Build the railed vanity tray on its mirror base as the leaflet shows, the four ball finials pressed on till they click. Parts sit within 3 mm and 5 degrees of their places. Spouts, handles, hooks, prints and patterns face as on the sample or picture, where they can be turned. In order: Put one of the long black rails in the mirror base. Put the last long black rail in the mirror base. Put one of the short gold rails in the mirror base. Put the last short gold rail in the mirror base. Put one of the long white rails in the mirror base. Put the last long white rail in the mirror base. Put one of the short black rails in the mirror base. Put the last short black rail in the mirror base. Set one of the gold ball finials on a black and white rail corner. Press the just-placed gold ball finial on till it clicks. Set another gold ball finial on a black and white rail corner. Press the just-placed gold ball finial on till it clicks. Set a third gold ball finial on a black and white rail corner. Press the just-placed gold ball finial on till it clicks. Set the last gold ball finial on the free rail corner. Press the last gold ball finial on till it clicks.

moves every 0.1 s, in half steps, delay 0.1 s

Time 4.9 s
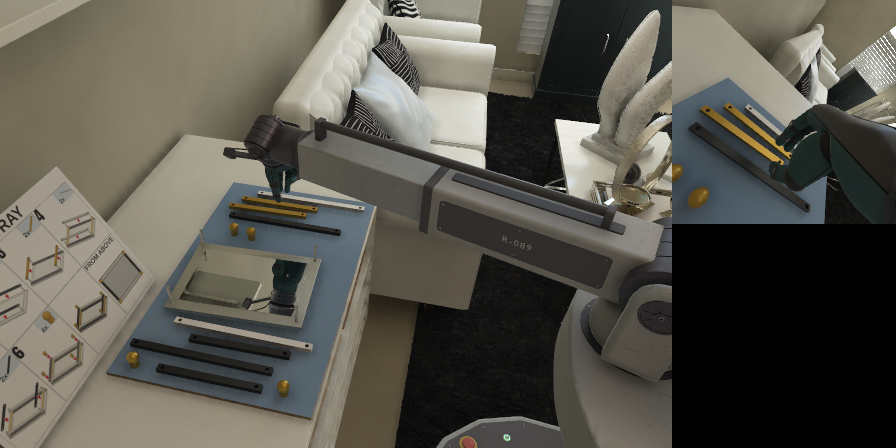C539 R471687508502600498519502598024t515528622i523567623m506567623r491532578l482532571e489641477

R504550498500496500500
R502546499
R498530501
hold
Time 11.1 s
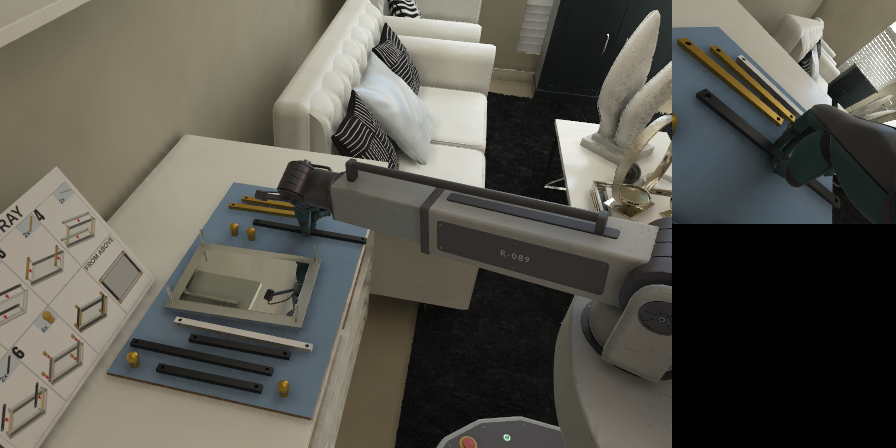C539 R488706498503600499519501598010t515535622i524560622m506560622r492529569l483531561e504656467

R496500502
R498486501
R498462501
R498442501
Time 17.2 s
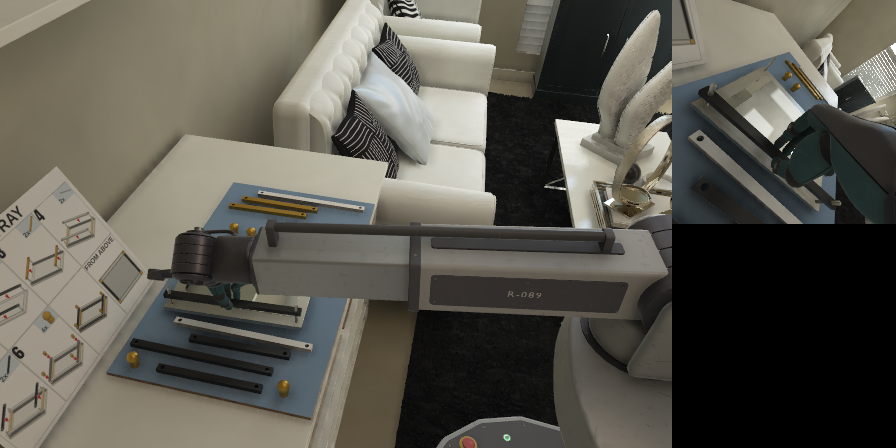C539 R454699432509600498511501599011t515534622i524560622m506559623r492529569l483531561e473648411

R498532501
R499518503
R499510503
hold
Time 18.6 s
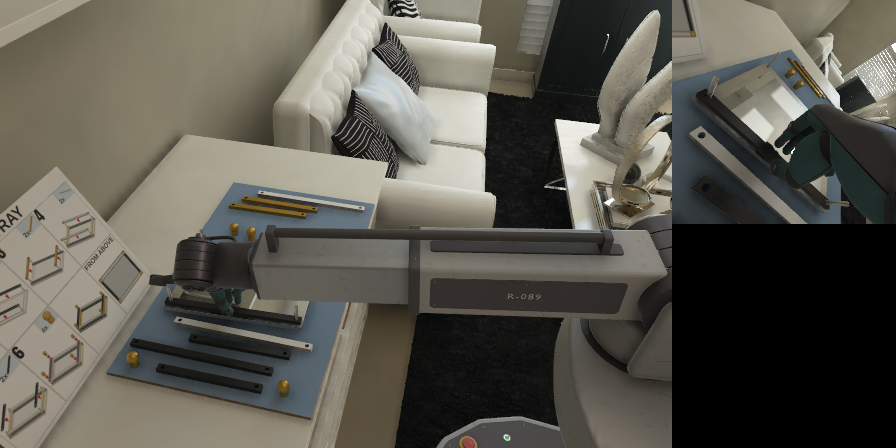C539 R454699432509600498511501599017t515531622i524563622m506562623r492529569l483530561e473649411

R497480504t500499500r499501503l500501503
R499488503r500501503l500501502
R498494501r500501503l500501502
R498498501r500501503l500501502
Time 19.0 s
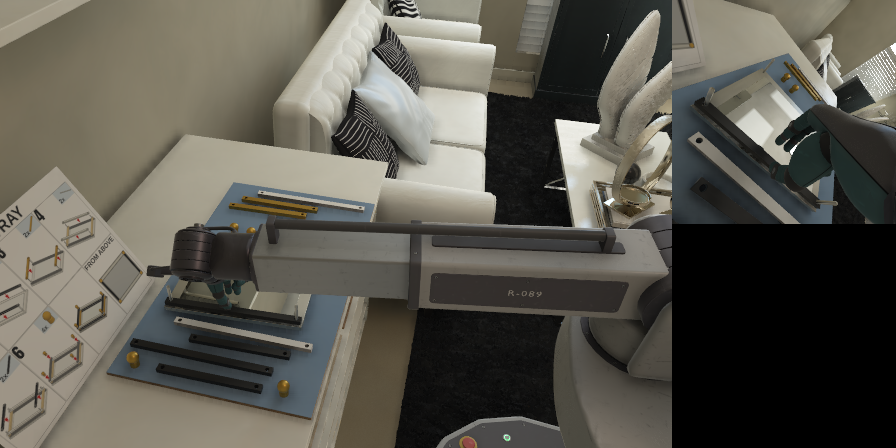C539 R454695432509600498511501599024t515528622i524567623m506567623r491531574l482531566e473645412

Rl500501502
Rr500500502l500501502
Rl500500503
R496500502l500500503
R493484494
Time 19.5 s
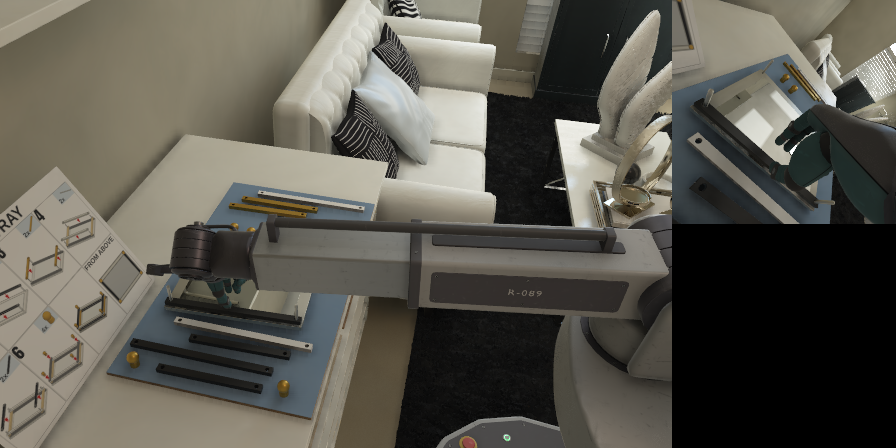C539 R454694432509600498511501599024t515528622i524567623m506567623r491531578l482532569e473644412

R486468480500502500500
R473474451499504503500
R460492424501508506500
R457516416499508507500
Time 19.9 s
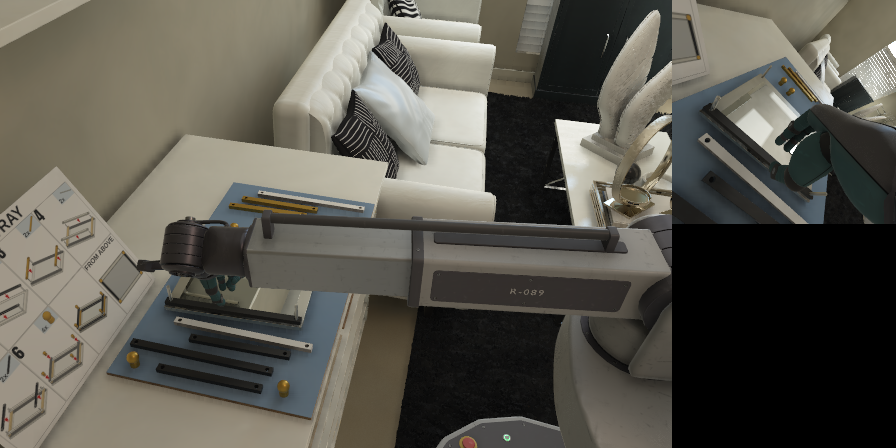C539 R450688424507600498513501599024t515528622i524567623m506567623r492532578l482532570e468639403

R459534422499508507500
R470544446
R481546465499502503500
R491532485
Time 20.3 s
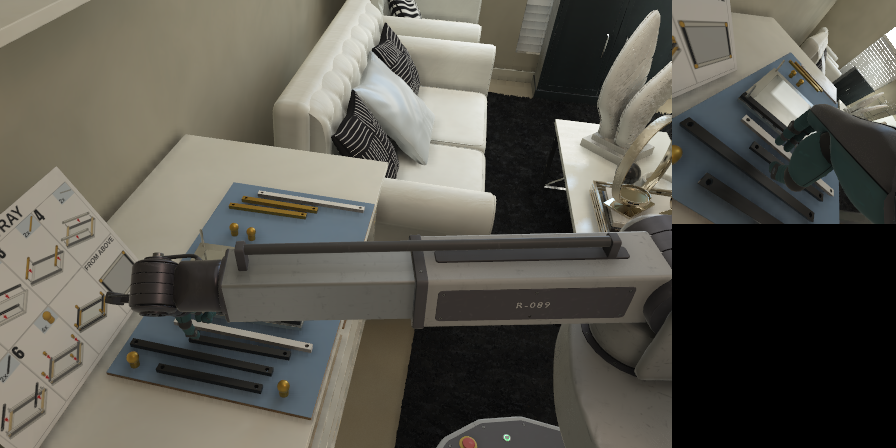C539 R443693410503600498517501599024t515528622i524567623m506567623r492532579l482532570e464643393

hold
hold
hold
R500524496499500498500
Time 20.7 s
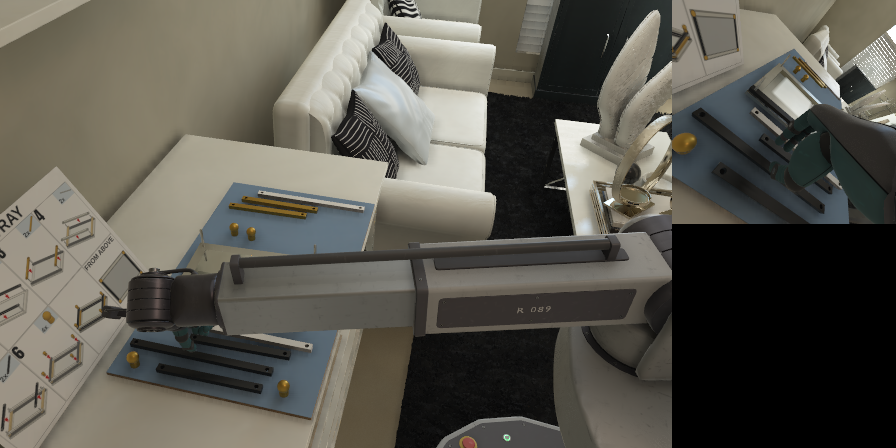C539 R442697408502600498517502598024t515528622i524567623m506567623r492532579l482532570e463646392

R503542488
R504544489
R501536497
R498522501
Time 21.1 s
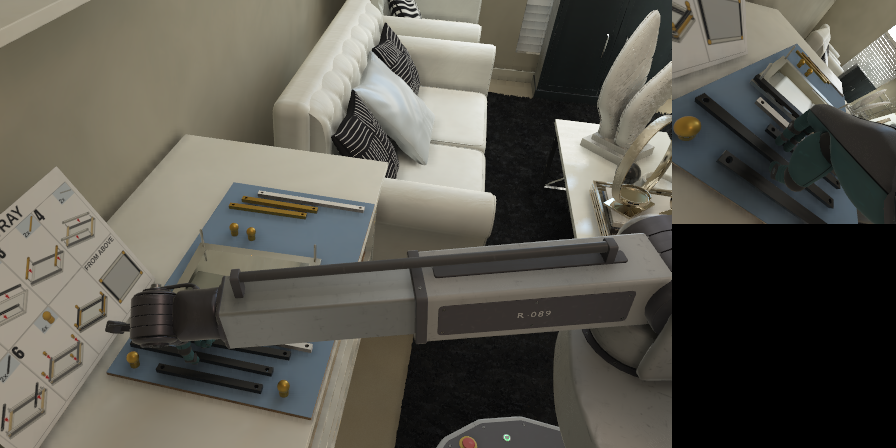C539 R443704406503600498517502598024t515528622i524567623m506567623r492532579l482532570e463653390

hold
R499506503
Rt500504500i500495500m500495500
Rt500506499i500493499m500494499
Rt500506500m500494499
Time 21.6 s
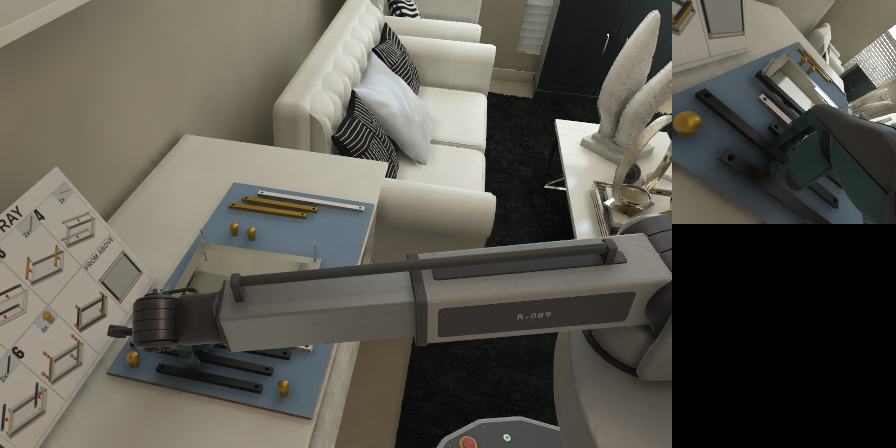C539 R443705406503600498517502598023t515529622i524566623m506566623r492532579l482532570e463653390

Rt500505500i500495499m500494500
Rt500499500i500498500
Ri500503501m500495500
Rt500504499i499502501m500499499r500500499
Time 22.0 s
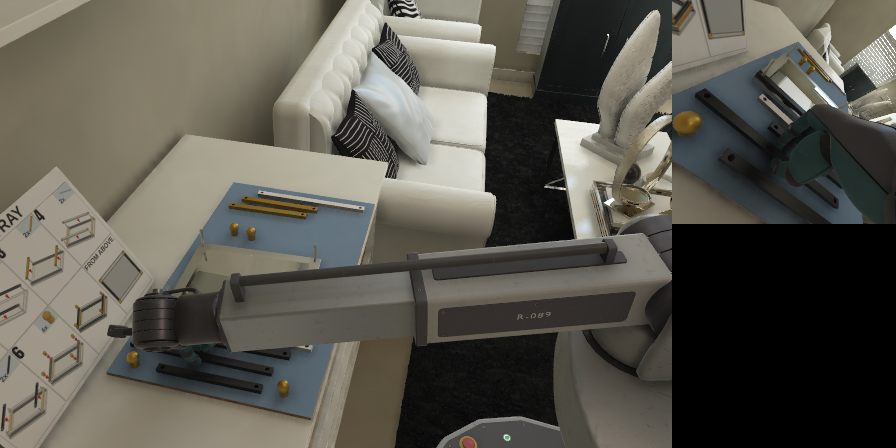C539 R443705406503600498517502598013t515532622i524560622m506559624r492532579l482532570e463653390

Rt501509497i499500500m500499498r500499496l501499497
Rl501499496
Rt501508498i500497500m500496499r500499496
Rt500505499m500494498r500499496l501499496
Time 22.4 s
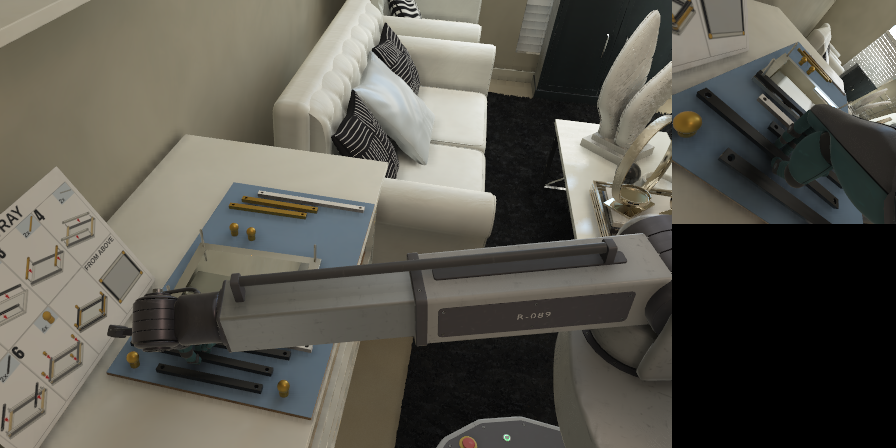C539 R443705406503600498517502598011t515535621i523562623m506560623r492531576l482531567e463653390

Rr500499496l501500496
Rm500495498r500499496
R496508502t500506498r500499496l501500498
R496514502
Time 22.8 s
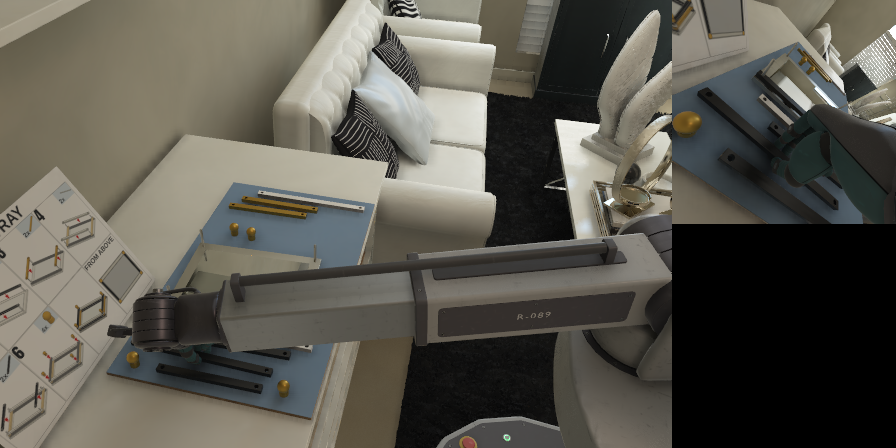C539 R443705406503600498517502598011t515534622i524561623m507559623r492530572l483531563e463654390

R498514501r500500496l500500499
R499514503
R499506503
R498492501
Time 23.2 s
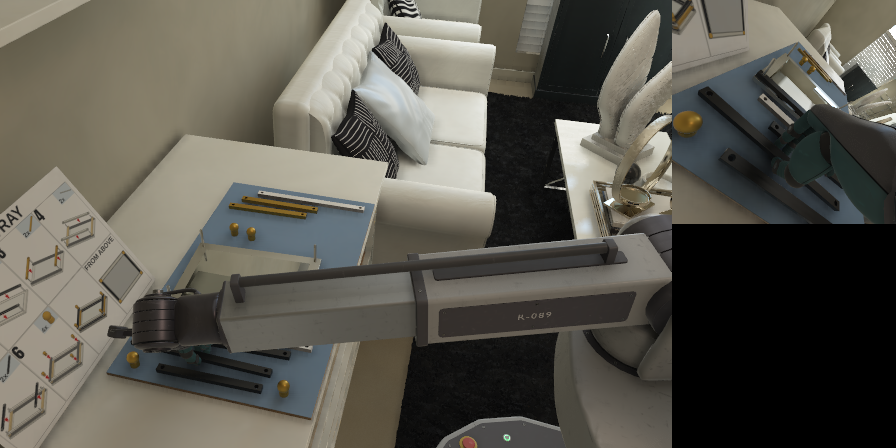C539 R443706406503600498517502598011t515534622i524561623m507559623r492530569l483531561e463654390

R498468501
R499442503
R500424515
R506416532
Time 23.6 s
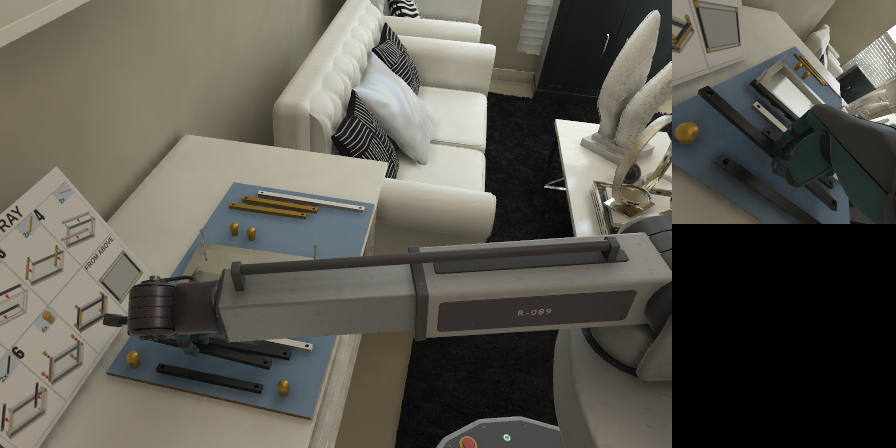C539 R443694407503600498518502598011t515534622i524561623m507559623r492530568l483531561e464644390

R513432560500498500500
R521468592499496498500
R527496615
R530504621500496500500
